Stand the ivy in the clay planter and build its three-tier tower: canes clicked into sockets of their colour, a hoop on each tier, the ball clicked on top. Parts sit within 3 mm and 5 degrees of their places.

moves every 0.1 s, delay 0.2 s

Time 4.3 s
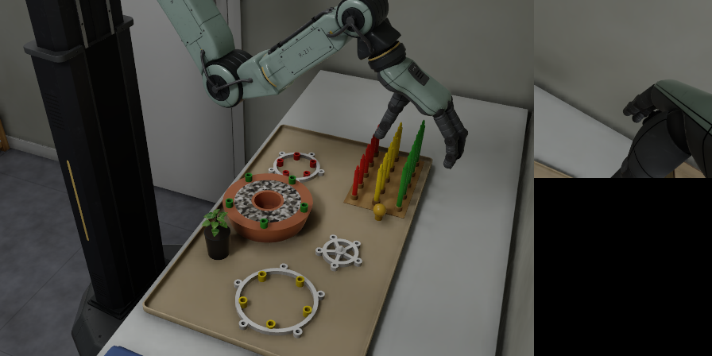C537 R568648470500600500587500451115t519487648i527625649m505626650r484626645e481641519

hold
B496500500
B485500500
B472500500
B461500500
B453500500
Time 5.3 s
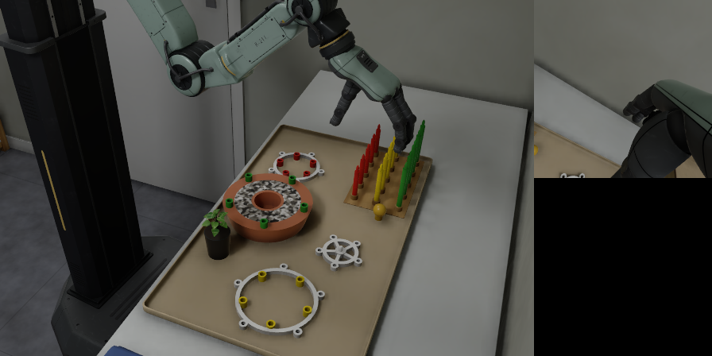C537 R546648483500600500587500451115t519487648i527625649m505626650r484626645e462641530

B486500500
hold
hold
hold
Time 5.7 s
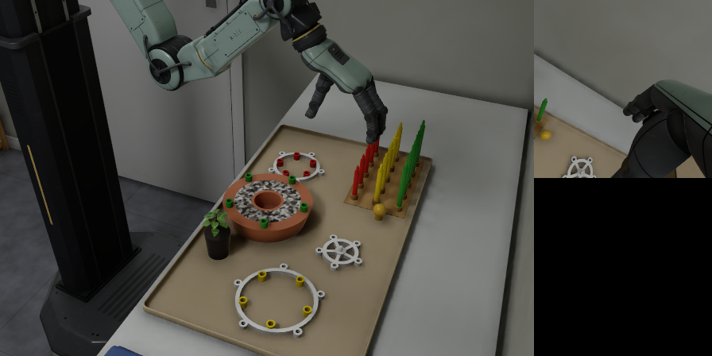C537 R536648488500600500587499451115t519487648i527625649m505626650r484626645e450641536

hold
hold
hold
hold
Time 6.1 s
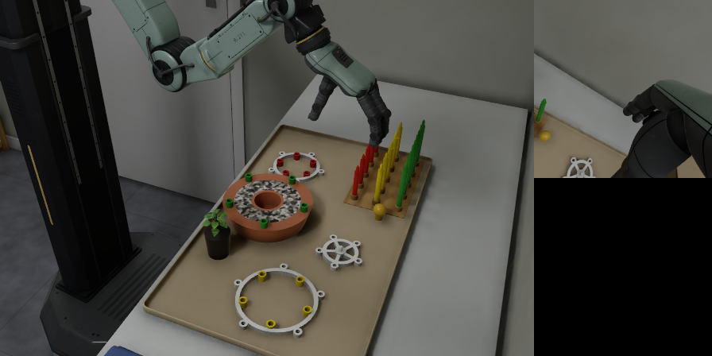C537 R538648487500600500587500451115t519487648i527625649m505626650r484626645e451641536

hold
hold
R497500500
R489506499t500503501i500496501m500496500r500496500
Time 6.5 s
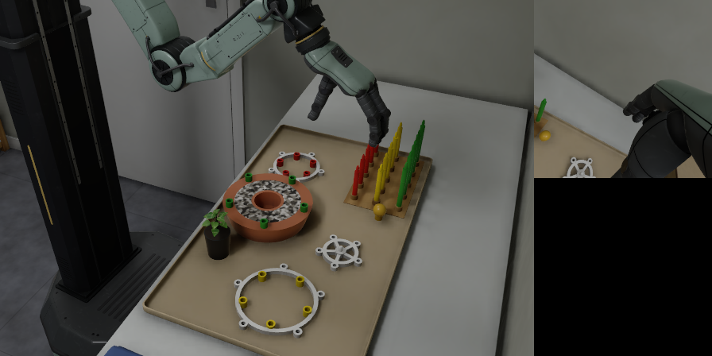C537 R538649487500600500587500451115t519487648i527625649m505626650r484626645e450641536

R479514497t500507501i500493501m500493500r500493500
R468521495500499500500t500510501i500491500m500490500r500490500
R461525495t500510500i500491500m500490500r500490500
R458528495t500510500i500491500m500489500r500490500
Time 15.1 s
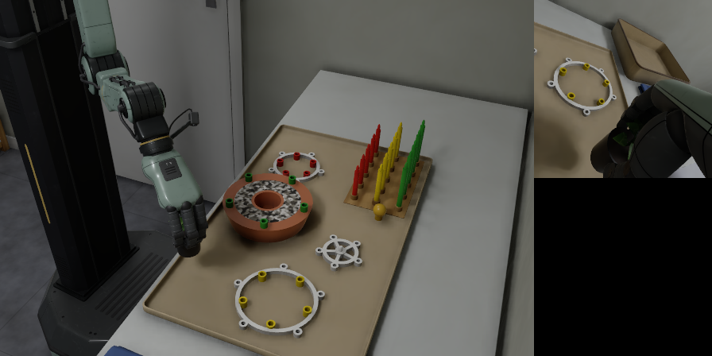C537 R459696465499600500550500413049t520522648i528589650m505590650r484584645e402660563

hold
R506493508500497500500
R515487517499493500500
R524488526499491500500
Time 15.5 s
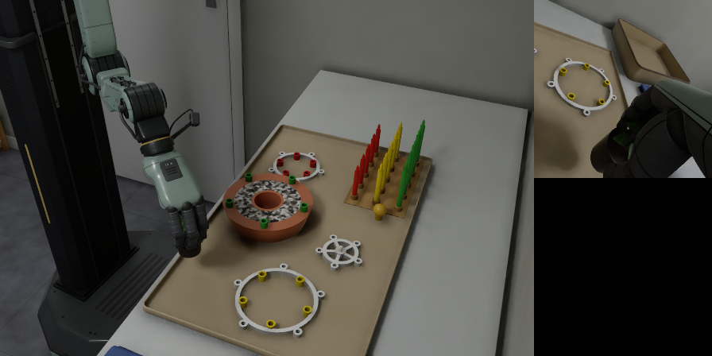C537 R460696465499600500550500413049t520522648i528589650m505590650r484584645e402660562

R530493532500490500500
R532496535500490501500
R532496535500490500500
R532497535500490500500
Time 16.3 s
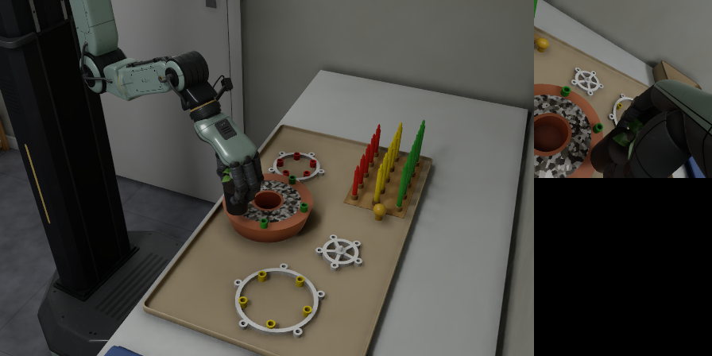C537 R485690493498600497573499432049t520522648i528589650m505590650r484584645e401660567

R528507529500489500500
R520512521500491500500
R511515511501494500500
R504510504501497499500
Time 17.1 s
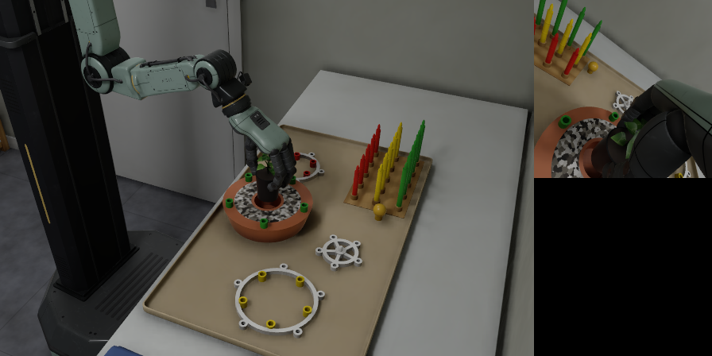C537 R500696509499600496585499448049t521521648i527589650m506589649r484584645e402660567

R499507500501500499500
R498514500501500498500
R499518500
R500519500
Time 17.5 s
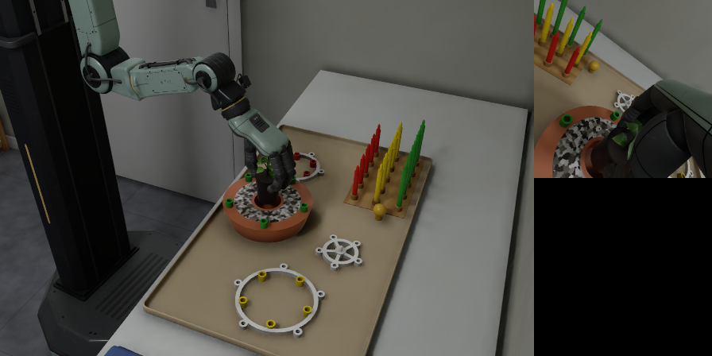C537 R500698509500600497585499448049t520521649i527589650m506590649r484584645e402660568

R500517500
R500515500
R500511500
R500507500t501507499i500495499m500497499
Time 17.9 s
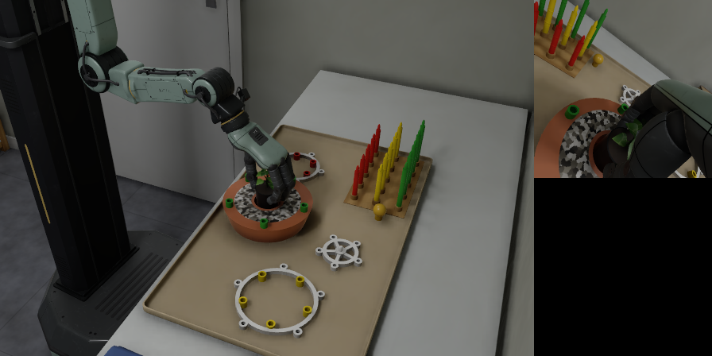C537 R500706509501600497585498448049t520521649i527589650m506590649r484584645e400660569

Rt500502500i500498500m500499500
R499501500t500499500i500501500m500501500
Rr500501500
R500501500t500499500i500501500m500501500r500502500
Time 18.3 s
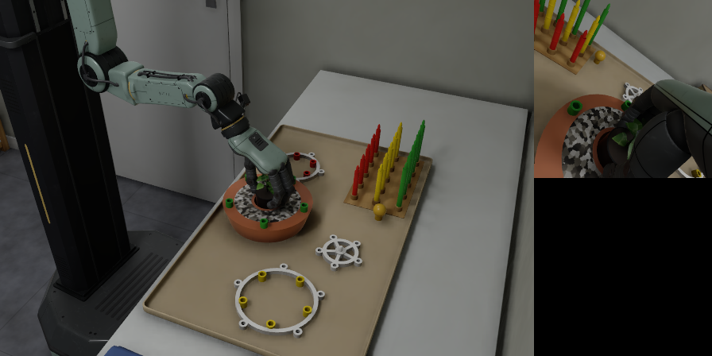C537 R500709509501600497585498448050t520521649i527589650m505590650r484584645e400660569

Rt500499500i500501500m500501500r500502500
Rt500497500i500503500m500503500r500504500
Rt500494500i500507500m500507500r500508500
Rt500492500i500509500m500508500r500514500
Rt500495500
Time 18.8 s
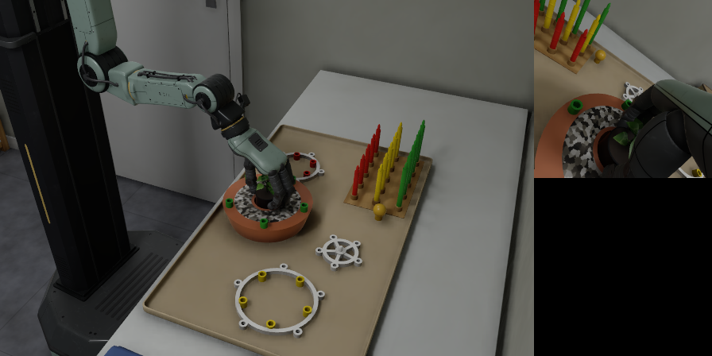C537 R500709509501600497585498448054t520519649i527592650m505592650r484587645e400660569

Rr500507500
hold
R500499500
R500494500
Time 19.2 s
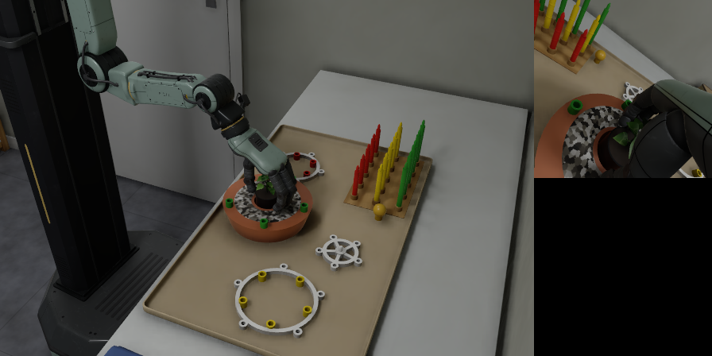C537 R500709509501600497585498448069t519512649i527600650m505600650r484601646e400660569

R500487500
R500479500
R500472500
R500468500
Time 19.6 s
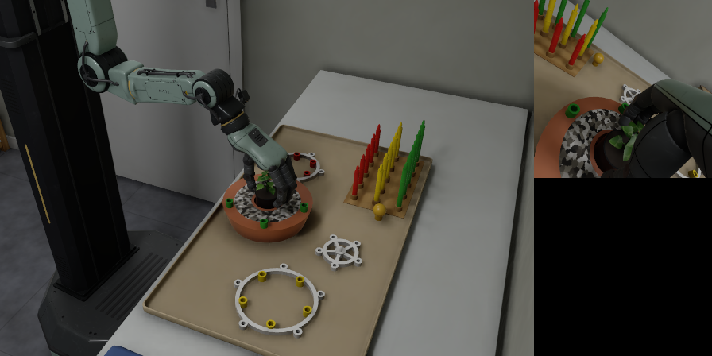C537 R500705509501600497585498448070t519512649i527600650m505600650r484601646e400660569

R500468500
R500474500
R500482500
R500491500
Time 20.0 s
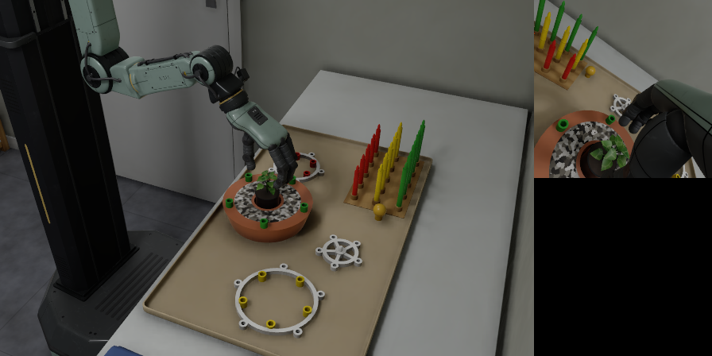C537 R500691509501600497585497448070t519512649i527600650m505600650r484601646e402660567

hold
R500500500
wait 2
Rt500497501i499504501m500495499r500499500
Rt500490501i497512501m500479488r500481494
Rt500482500i494519500m501457464r501455473
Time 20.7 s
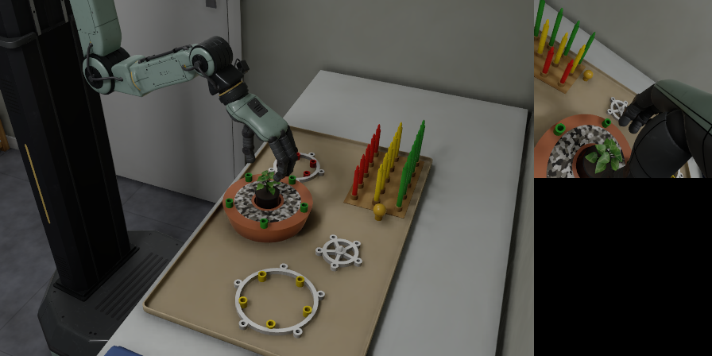C537 R500688509501600497585498448070t519512649i527600650m505600650r484601646e404660566

Rt500480498i494518497m502463454r502453450
Rt500486498m502479457r503471448
Rm501494477
Rm501499490
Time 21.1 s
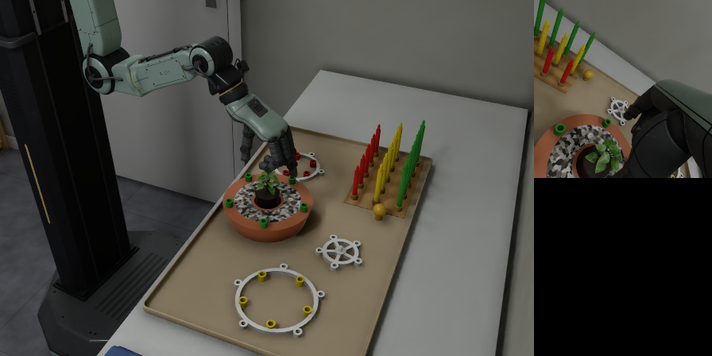C537 R500688509501600497585498448077t519493649i522621650m507558614r485556616e404660566

Rm500500497r500501494
R502499500t500502501i499500500
R512493501500498500500t500505501i499497500r500501497
R525488502500497500500t500508501i499494500
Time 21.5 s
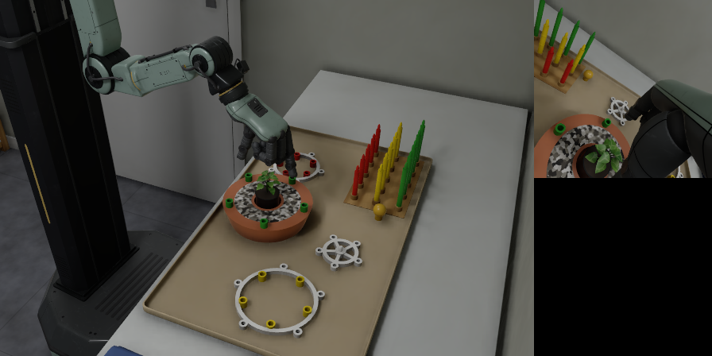C537 R500688509501600497585498448080t519487647i520620650m508553590r487547583e404660566

R539489502501496500500t500510501i500491500
R548492502501496500500t500510500i500491499
R552495503500496501500t500506499i500491499
R552496503500496500500t500505499i500491500
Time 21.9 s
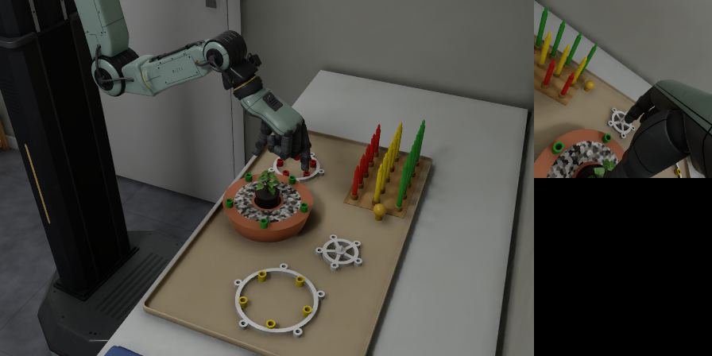C537 R510684509501600498587498451068t519495650i519612651m508553590r487548580e412659562

R551495503500496499500t500507500i500490500
R551496503500496499500t500510500i500489500
R552496503500496499500t500511500i500489500
R552496503501496500500t500510500i500490500
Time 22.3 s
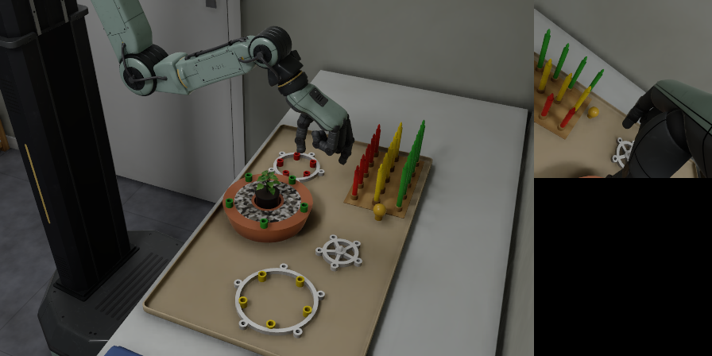C537 R533682511500600498590500457052t519504649i519599650m508553590r487548580e431654555

R552496502501496499500t500510500i500490500
R552497502500495499500t500510500i501489500
R548501503500496499500t500510500i501490500
R543504503500496499500t500510500i500495500
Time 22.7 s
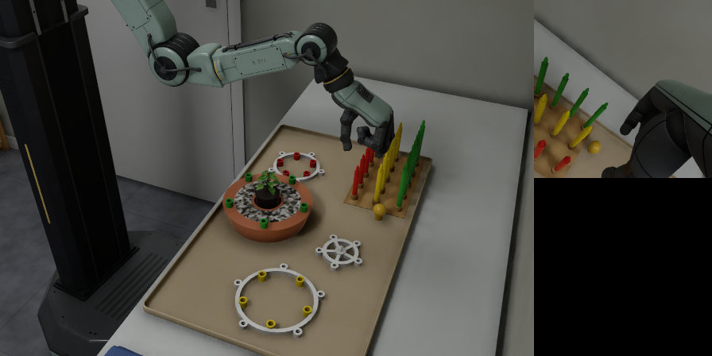C537 R557680512499600500593501462033t519518649i520586650m508553589r487548580e450644550

R533509502500496499500t500511500i500497500
R521515500500497499500t500501500i500498500
R509513500t500503499i501493499m500500498r500500498
R502505499t500502500i500499500m500500501r500500499
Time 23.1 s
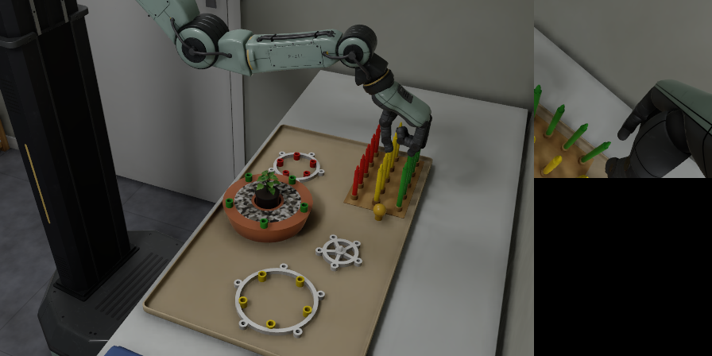C537 R576682514498600500595501469016t519530649i520578650m508553589r487548580e465632547

Rt500501500m500500501r500500501
R499501500500500499500t500504499i500498499m500499500r499500500
R500501500t500502500i500501500m500500499r500500501
Rt500502500i500499500m500500499
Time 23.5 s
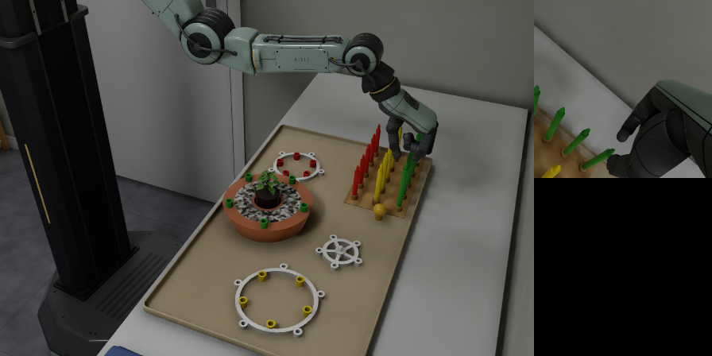C537 R578685514499600500595501470012t519533649i521575650m508553590r487548579e467630546

Rt500504499i500497499m500500499r500500499
Rt500501500i500502500r500500499
Rm500500501r500500501
Rr500500501
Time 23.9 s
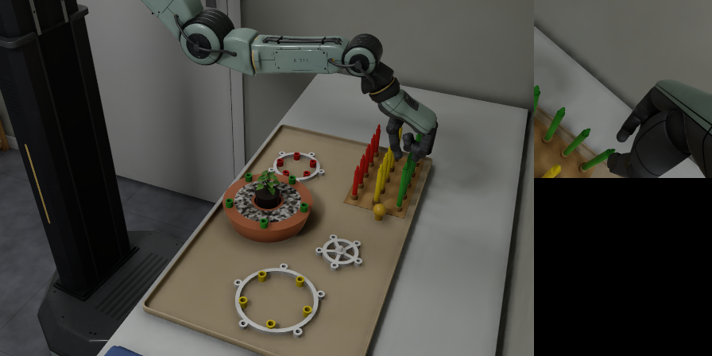C537 R578686514500600500595500470007t520536648i521573649m508552589r487548580e467630546

hold
hold
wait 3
R500507499
R500514499t500502500
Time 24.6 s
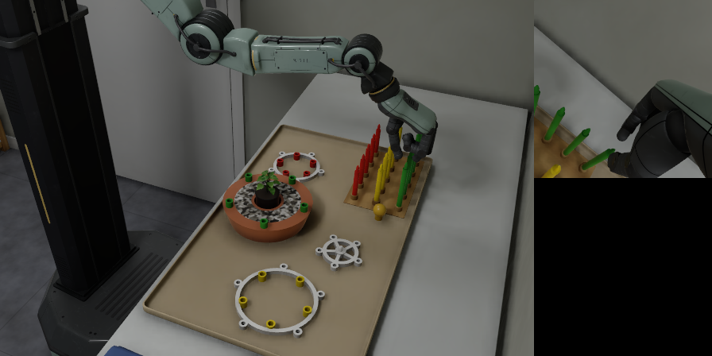C537 R578686514500600500595500470009t519536649i521576650m508552590r486548580e467630546

R500514499t500501500i499501500
R500511499t500504499i500497499m500500499r500500498
R500506500t500501500i500500501m500500501r500500499
Rt500499500m500500501r500500501
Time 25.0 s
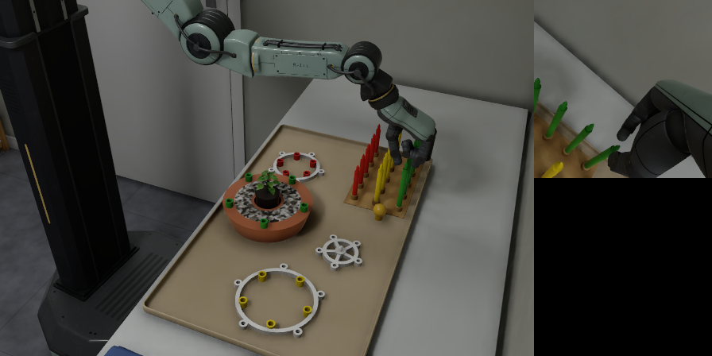C537 R578690513499600500595501470008t520537649i521576650m508552590r486548580e467630546

Rt500503500i500499500m500500499r501500500
Rt500500501i500498500m500500499r500500501
Rt500503500i500495500
Rt500504500m500500501
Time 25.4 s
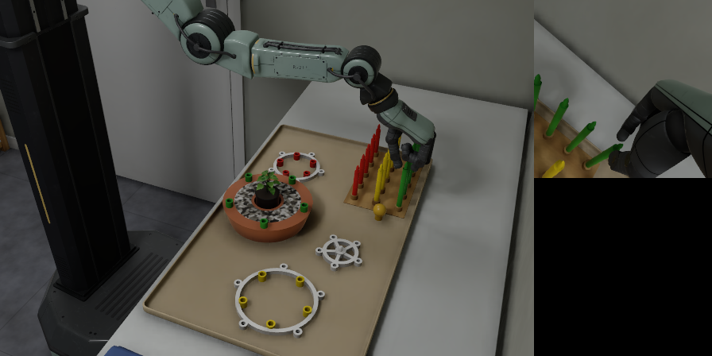C537 R578692513500600500595500470005t520539648i521574650m508552589r487548579e467630546

Rt500505500i501494500
Rt500504500i501494500
Rt500504500i501494500
Rt500501499i500498499
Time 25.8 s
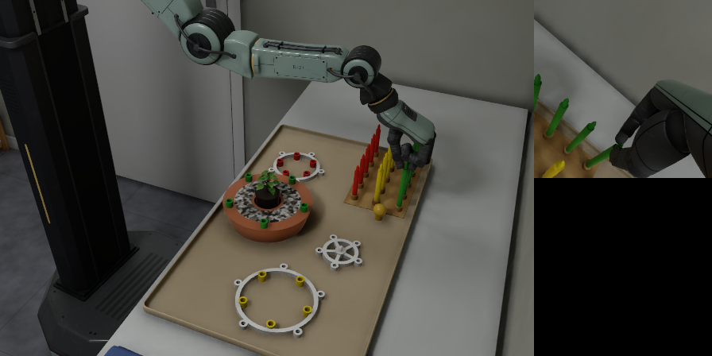C537 R578692513500600500595500470000t520543649i522569651m508552590r486548580e467630546

Rt500505498i500495498m500500498r500500498
Rt500508497i501492497m500499496r500500496
hold
Rt501507498m500500496r500500496
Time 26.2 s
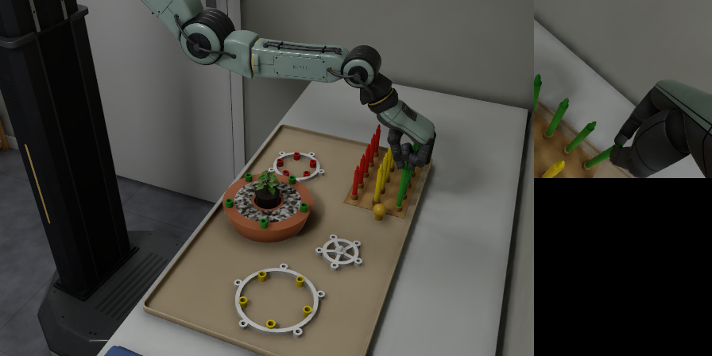C537 R578692513500600500595500470000t520544648i522567650m508552589r486548579e467630546

R500497500m500500496r500500497
R500494500m500500496r500500497
R500490500m500500496r500501497
R500487500
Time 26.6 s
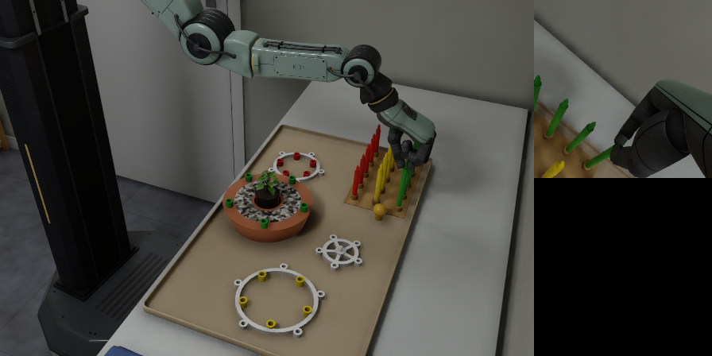C537 R578691513500600500595500470000t519544648i522566650m508552583r487548574e467630546

R500484500m500500496r500501497
R500483500
R500488500m500501497r500501497
hold
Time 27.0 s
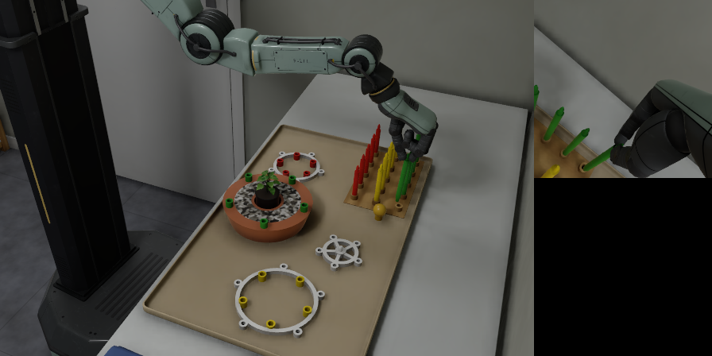C537 R578685513500600500595500470000t519544648i522566650m508552579r486550570e467630546

hold
Rm500501499r500501499
R499498499
R496487495500502500500
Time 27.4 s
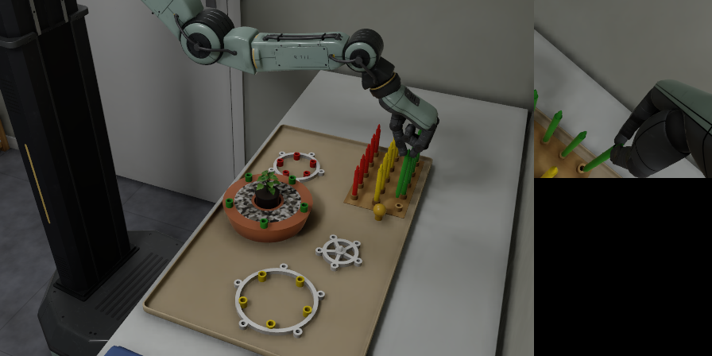C537 R578683513500600500595500470000t519544648i522566650m508553577r486551568e467630546

R491476488500504499500
R482477475499506499500
R473485465499507500500
R465492464500506500500
